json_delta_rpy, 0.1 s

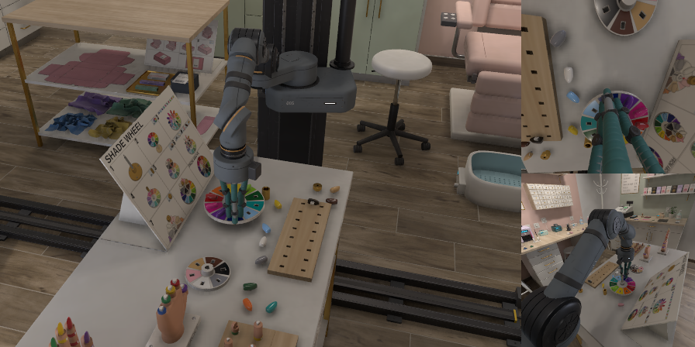R 617 -192 56, 0 0 -100, 54 -84 0, 19. Base. Camera 1769 -139 985, -82 1 -57, 1 100 1

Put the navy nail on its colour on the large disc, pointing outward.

{"arm": {"grip": 0.23}}
